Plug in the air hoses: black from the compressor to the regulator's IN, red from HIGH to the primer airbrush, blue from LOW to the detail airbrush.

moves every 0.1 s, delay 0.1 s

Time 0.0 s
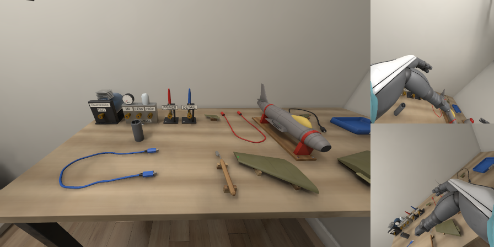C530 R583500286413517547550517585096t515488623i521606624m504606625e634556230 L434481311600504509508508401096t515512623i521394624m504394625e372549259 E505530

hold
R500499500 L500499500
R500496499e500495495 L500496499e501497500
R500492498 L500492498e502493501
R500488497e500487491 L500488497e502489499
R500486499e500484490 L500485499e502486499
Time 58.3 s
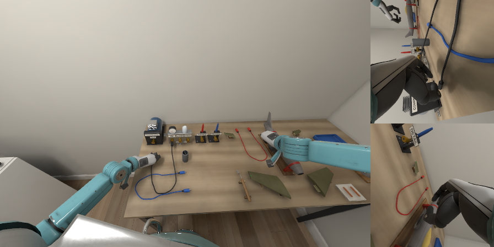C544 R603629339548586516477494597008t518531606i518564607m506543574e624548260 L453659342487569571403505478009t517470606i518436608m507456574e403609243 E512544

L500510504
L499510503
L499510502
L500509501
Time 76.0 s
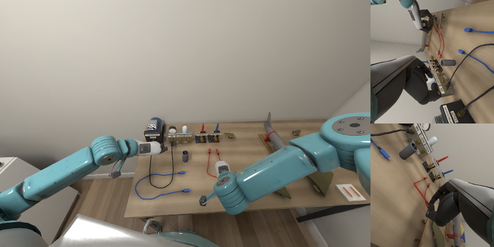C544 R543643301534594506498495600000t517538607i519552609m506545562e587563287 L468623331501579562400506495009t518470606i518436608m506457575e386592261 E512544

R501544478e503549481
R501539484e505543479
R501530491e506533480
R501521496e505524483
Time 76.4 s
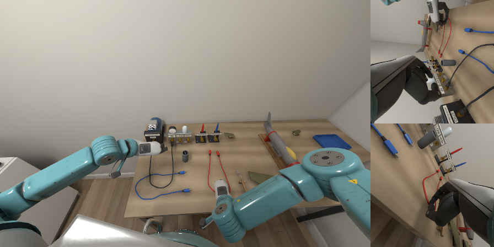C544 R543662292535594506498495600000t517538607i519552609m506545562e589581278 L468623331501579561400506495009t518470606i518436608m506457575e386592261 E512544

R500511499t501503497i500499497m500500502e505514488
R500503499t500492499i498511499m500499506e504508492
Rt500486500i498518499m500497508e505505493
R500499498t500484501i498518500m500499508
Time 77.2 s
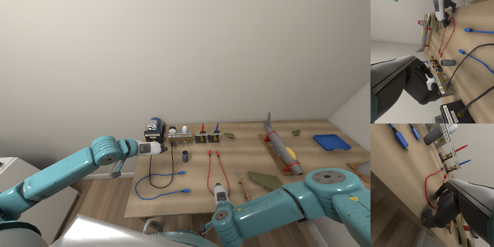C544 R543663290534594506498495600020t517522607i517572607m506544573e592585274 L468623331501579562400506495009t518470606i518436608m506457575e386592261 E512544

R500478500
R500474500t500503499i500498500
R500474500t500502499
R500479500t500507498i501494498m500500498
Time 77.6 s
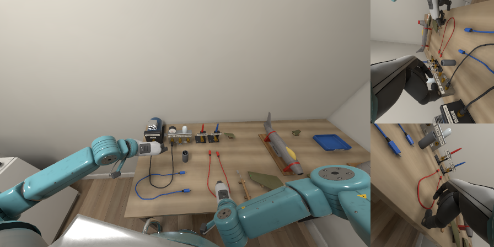C544 R543652290534594506498495600018t517524606i517570607m506544574e595581275 L468623331501579562400506495009t518470606i518436608m506457575e386592261 E512544

R500488500t500502500i500497500m500500501
Rt500504499i501495499m500500499
Rt500498501i500500501m500500501
Rt500501500i500497500
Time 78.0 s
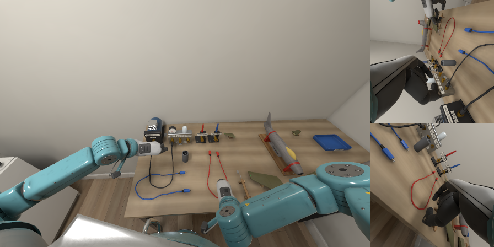C544 R543649290534594506498495600013t517527606i518566607m506544574e595580276 L468623331501579562400506495009t518470606i518436608m506457575e386592261 E512544

Rt500499501i499502501
R499497506t500504501i500497501
R496492516500499500500t500503499i500497499e498490507
R493485529500497500500t500501500i500498500e498482512 L506502501500501501500
R490479541500495500500t501502499i501497499e498476514 L517506503499502501500
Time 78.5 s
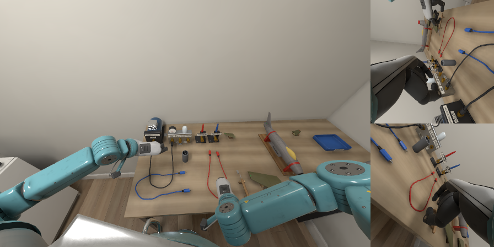C544 R542646297534594506496495600009t517530606i518564607m506544574e595576278 L469623331501579562400505495009t518470606i518436608m506457575e387593262 E512544

R489475548500493500500t501508497i501492497m500500497e498473513 L531511506496503500500
R489474551500492500500t501500500i500499500m500500501e498471512 L544514508494504500500
R489474552500491500500t500499501i500502501m500500501e497472511 L552517509493506501500
R488473552500490501500i499504502e496474510 L555518510491508501500
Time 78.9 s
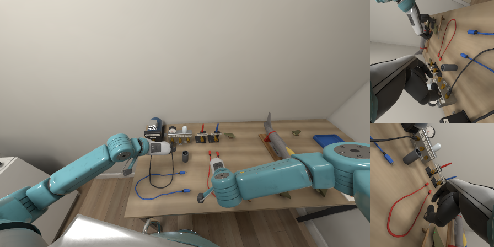C544 R538637315534594509487495599004t518533605i518560606m506543573e593565284 L483629334503582556400505499009t518470606i518436608m506457575e402603271 E512544

R487473552501490501500e495476509 L555520510490509501500
R488473552501490500500e492477509 L555521510490509501500
R488473551500489500500e490479508 L554522510490509501500
R488473551500489501500e488480508 L553523510489509501500
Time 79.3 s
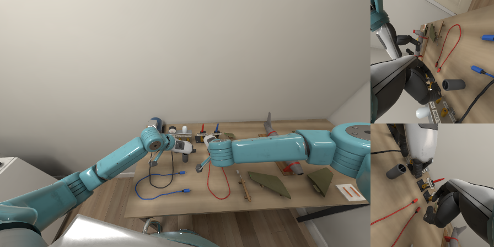C544 R532625337532594514472495596007t518531606i518563608m506544574e590555287 L506638338508590544401503511009t518470606i518436608m506457575e424606284 E512544

R488473552501490501500 L551524510490508500500
R489473552501490500500 L549526510492507500500
R488473551501491500500 L542526510493506500500
R488474550500491500500 L534526508495504501500
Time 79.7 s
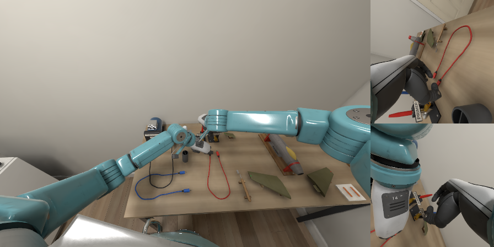C544 R527614359530594519459495591007t518531606i518563608m506544574e582549291 L528648341511595530403505522009t518470606i518436608m506457575e446602293 E512544

R489476546500493501500 L524524508497502500500
R491479540501494501500 L514520506499501500500
R493484532501496500500 L506514504
R494488524
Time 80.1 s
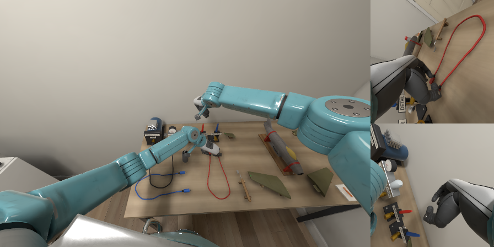C544 R522604379527594521450495586008t518531606i518563608m506544574e569548293 L537658344512596525403505525009t518470606i518436608m506457575e458599294 E512544

R496493515501499500500
R499498507
R501500502
hold
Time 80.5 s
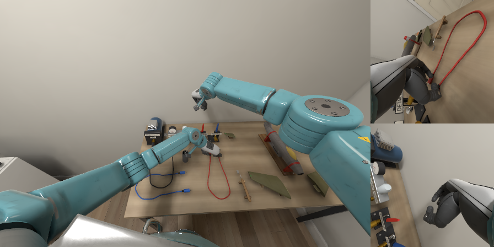C544 R522602383527594522449494586008t518531606i518563608m506544574e564548294 L537658344512596526403505525009t518470606i518436608m506457575e458599294 E512544

hold
hold
hold
L500505502
L500509503
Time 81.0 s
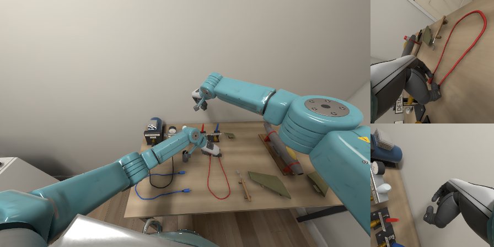C544 R522602383527594522449494586008t518531606i518563608m506544574e564548294 L537658344512596526403505525009t518470606i518436608m506457575e458599294 E512544

L501510504
L501509503
L500510502
L500510502
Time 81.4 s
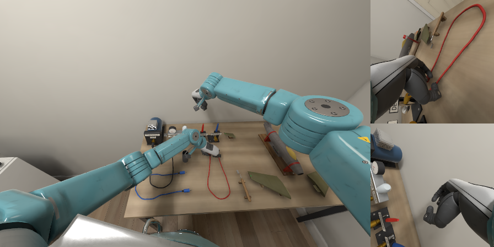C544 R522602383527594522449494586008t518531606i518563608m506544574e564548294 L537662346512596525403505525009t518470606i518436608m506457575e461598294 E512544

L501508502
L500506501t500497500i500503500e503495504
L500504501t500495500i500505500e500495505
Li501505500
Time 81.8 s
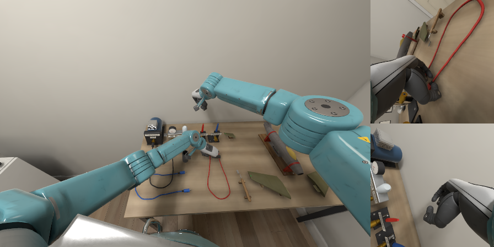C544 R522602383527594522449494586008t518531606i518563608m506544574e564548294 L537666346512596526403505525007t518469606i518438608m506457575e463596295 E512544

L500502500i501505500
Lt500498500i501505500
Li500505500
Lt500498500i500505500
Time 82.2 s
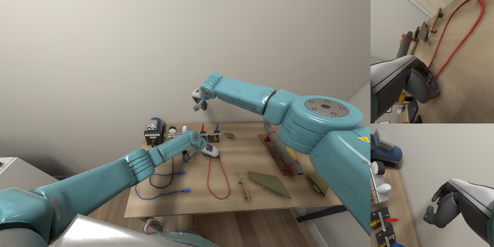C544 R522602383527594522449494586008t518531606i518563608m506544574e564548294 L538666346512596526403505525000t517465606i519444608m506457575e463596296 E512544

Lt500497500i500505500
Lt500501500i500500501
L498502500t501498499i501503499m500500499
Lt501495497i501505497m500500497
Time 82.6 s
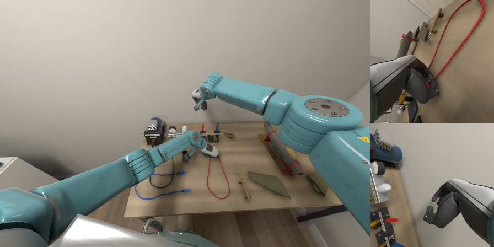C544 R522602383527594522449494586008t518531606i518563608m506544574e564548294 L538666346512596526403505525000t517465607i519446608m506457575e463596296 E512544

Lt501493496i501507496
Lm500500497
Lt501494497m500500497
L499496501m500500497
